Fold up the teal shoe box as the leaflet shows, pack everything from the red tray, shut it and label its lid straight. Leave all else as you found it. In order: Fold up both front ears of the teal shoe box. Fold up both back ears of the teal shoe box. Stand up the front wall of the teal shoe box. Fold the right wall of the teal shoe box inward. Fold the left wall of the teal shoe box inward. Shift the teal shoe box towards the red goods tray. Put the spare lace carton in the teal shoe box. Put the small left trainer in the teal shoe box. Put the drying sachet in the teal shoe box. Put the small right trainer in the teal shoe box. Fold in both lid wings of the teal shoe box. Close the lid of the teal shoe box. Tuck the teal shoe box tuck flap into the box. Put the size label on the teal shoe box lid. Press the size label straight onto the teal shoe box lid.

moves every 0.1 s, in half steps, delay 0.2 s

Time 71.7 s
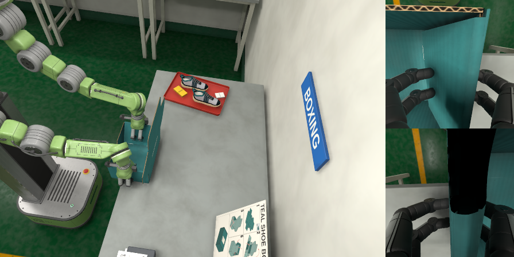C554 R449797390502600500512499599005t518495627i518515628m482515629r482495629e372719389 L455790451500600500512500599046t518530631i518469630m482469630r482531631e382716472

Lm500502500
Li500501501
Lt500496500i500500501m500499500r500497500
L500502504t500494500r500495500
L500504508t500499500
L502506510r500495500
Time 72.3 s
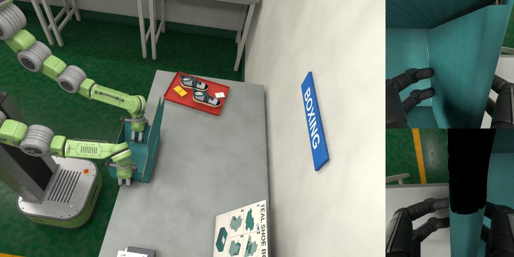C554 R449797390502600500512499599005t518495627i518515628m482515629r482495629e372719389 L455793451500600500512500599045t518529631i518468631m482468631r482529631e382717472

L502506510r500495500
L502506512r500495500
L502506512r500495500
L502504510r500495500
L500504510r500495500
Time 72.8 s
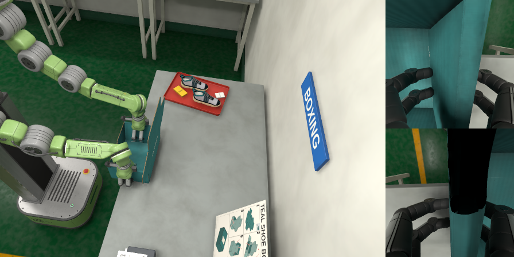C554 R449797390502600500512499599005t518495627i518515628m482515629r482495629e372719389 L456794454500600500512500599045t518528631i518467631m482467631r482522631e382717473

Lr500495500
Lr500495500
Lm500501500r500495500
Lr500495500
Lr500495500
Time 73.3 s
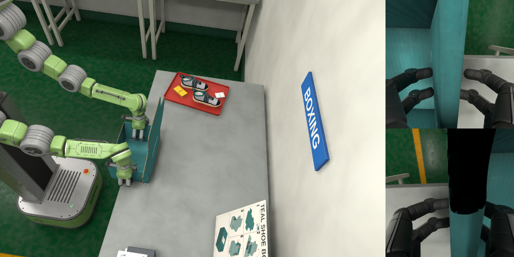C554 R449797390502600500512499599005t518495627i518515628m482515629r482495629e372719389 L456795456500600500512500599045t518528631i518467632m482467631r482515631e382718473

Lr500495500
Lt500499500r500499500
Lt500492497i500513496m500513496r500490494
L500508500t500484493i500525489m500525489r500480485
L500512500t500480490i500532483m500532483r500473478
L498516500t500486493i500529485m500529485r500473479
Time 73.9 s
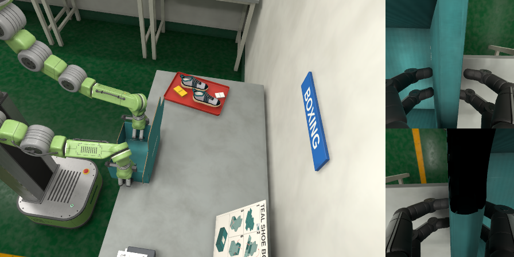C554 R449797390502600500512499599005t518495627i518515628m482515629r482495629e372719389 L456795456500600500512500599043t518527630i518468631m482468631r482511631e382718473

L498518500t500495499i500523488m500523488r500474482
Lt500495501i500517492m500517492r500472483
hold
Lt500495499
Lt500495497i500517490m500518490r500472481
